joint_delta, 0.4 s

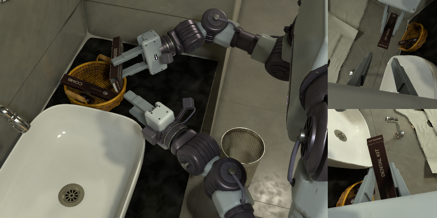R joints -2 17 14 103 -55 -4 122, 533 -167 247, 74 65 -16, 24 -3 97, 36. L joints -3 16 -55 115 26 -17 -80, 454 -60 259, 85 -51 -9, -15 -8 -99, 50. Torso joints 872. Camera 233 509 968, 15 -62 -77, -97 -26 2

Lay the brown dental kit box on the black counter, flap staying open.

R448406608527641355628496 L463527496540512510484500
